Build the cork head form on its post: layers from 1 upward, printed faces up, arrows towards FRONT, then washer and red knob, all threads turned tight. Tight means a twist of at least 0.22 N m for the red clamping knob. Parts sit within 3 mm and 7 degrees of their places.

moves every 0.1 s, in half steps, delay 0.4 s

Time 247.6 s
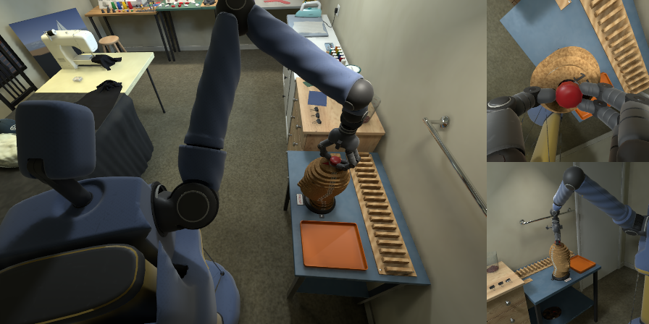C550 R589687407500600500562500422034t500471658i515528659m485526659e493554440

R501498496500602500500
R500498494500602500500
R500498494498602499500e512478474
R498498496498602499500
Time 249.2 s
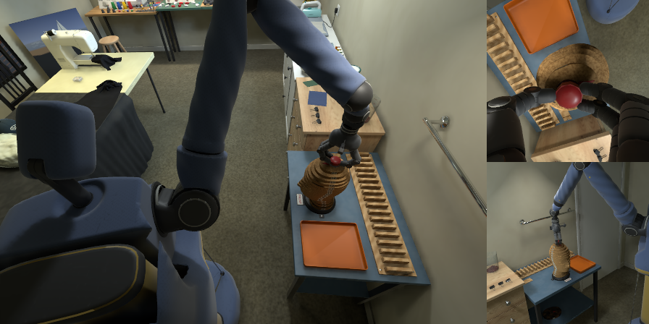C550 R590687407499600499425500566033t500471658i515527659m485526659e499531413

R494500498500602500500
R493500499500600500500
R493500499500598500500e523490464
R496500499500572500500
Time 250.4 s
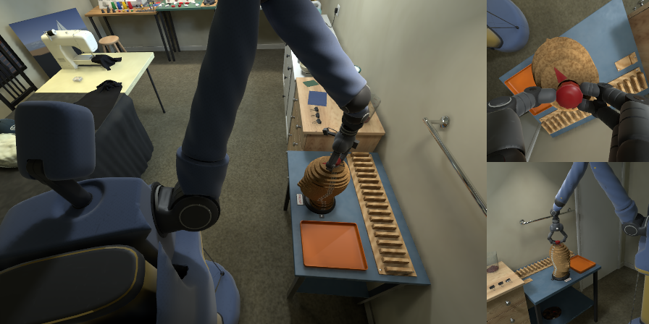C550 R589687406500600501562499578033t500471658i515528659m485526659e505523396

hold
R498498499
hold
Rt500506498m500495499
Rt500503499i500498499m500498499
R496500499500502500500t500499500i500501500m500501500
R496500499500494500500t500498500i500502500m500502500
R496500499500480500500t500497500i500503500m500503500
R498498499500454500500t500496500i500504500m500504500
R498496499500426500500t500496500i500504500m500506500
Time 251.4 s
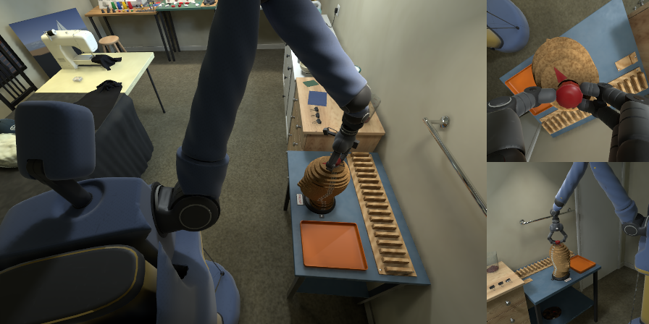C550 R589687406500600501563500578034t500471658i515528660m485526660e505523396

R500496497501406498500e497522540
R500496497501400498500
R498498496500400500500m500501500e501524541
R500498497500400500500
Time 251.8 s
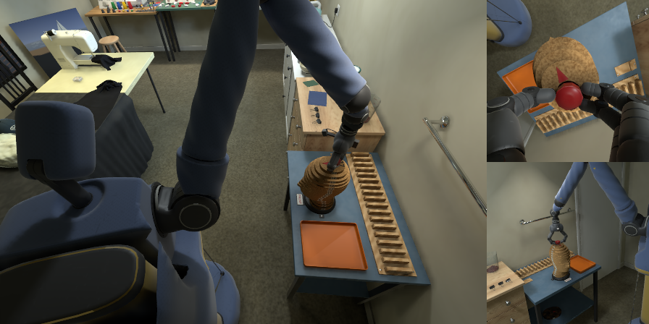C550 R589687406499600500543500590041t500467658i515531660m485530660e503525400

R500498497500398500500
R500496497500398500500e500528543
R498496499500398500500
R498496496500400500500
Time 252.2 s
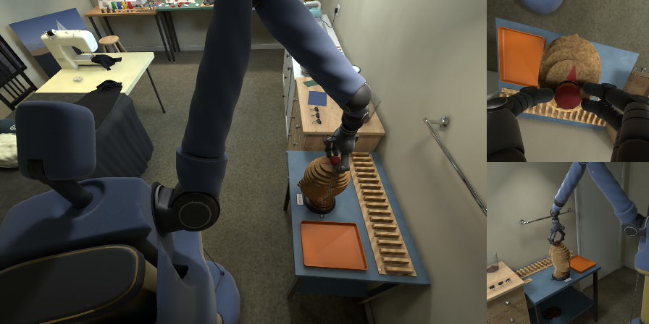C550 R589687406500600500473500596046t500465658i515533660m485534660e501529408

R498498496500400500500e502530537
R498498499502398501500
R498496499502398501500
R500496497500398500500e501532535
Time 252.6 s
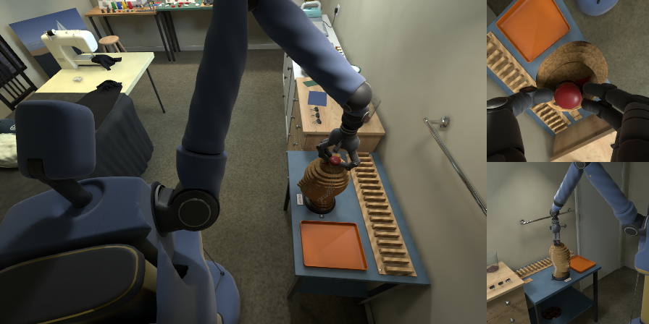C550 R589687406500600499415500553046t500465658i515533660m485534660e498534418

R498498499501398498500
R497496497501398498500
R497496497500400500500e504530532
R497498497500398500500
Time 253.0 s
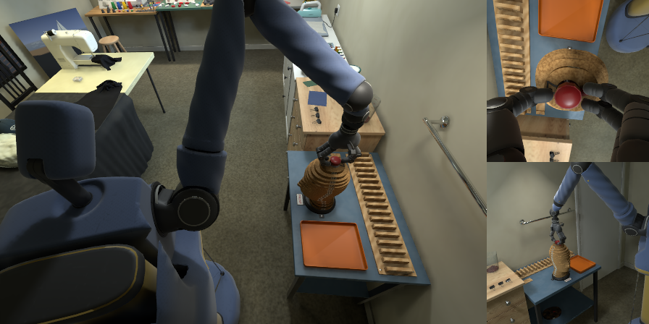C550 R590687407499600499402499482046t500465658i515533660m485534660e496539425

R498498499500398500500
R498496496500400500500e506532529
R497496497500400500500
R497496497502398501500
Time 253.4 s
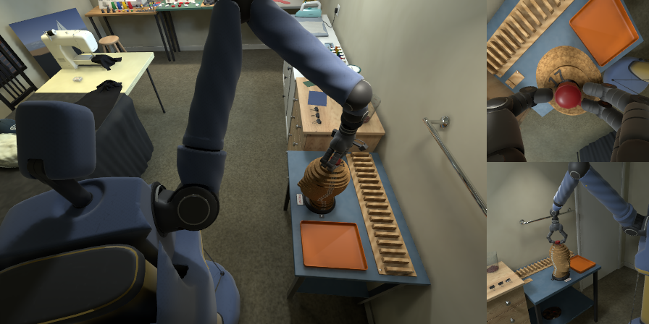C550 R589687407500600499439500420046t500465658i515533660m485534660e494545431

R497498497500398500500e509532524
R498498496500398500500
R498496496500398500500
R498496496500398500500e511530521
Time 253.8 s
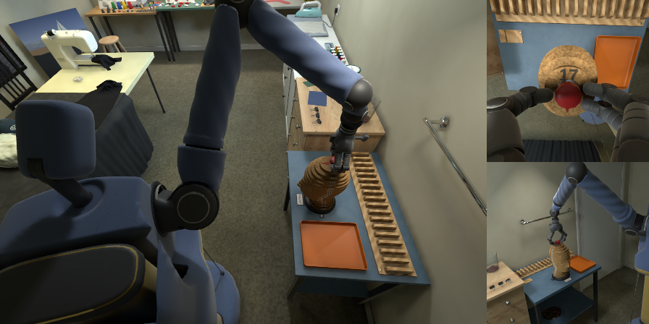C550 R589687407501600499508499400046t500465658i515533660m485534660e493551438

R498498496500398500500
R497498497502398501500
R498496496502400501500e513530519
R498496496500402500500
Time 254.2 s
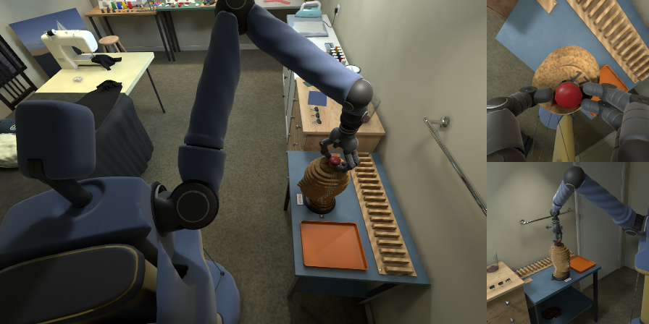C550 R589687407501600500574499432046t500465658i515534660m485534660e493557443

R498496496500418500500
R498498499500454500500e510514506
hold
R498496496
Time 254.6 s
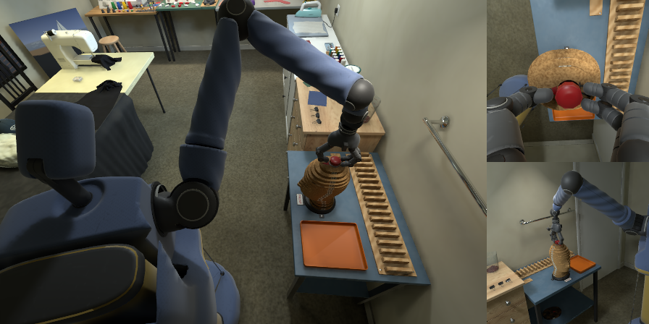C550 R589687407500600500600500499046t500465658i515534660m485534660e493563447

hold
hold
R498498499500504500500t500501500i500498500m500498500
R498498499500506500500t500510500i500490500m500490500
